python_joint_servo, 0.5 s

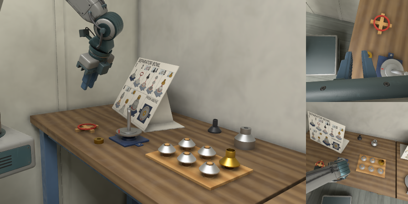R joints -14 16 -50 126 43 69 22, 398 -72 1024, 7 53 -84, 99 7 12, 17. Torso joints 524. Base. Camera -259 -883 1201, 76 61 -22, 63 -77 3
arm.servo_j([-0.242, 0.273, -0.871, 2.200, 0.753, 1.211, 0.386])
arm.gripper.move(0.017)
torso.move(0.524)
base.move(0.000, 0.000, 0.000)

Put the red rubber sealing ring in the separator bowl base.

arm.servo_j([-0.233, 0.156, -0.904, 2.383, 1.312, 0.883, 0.780])
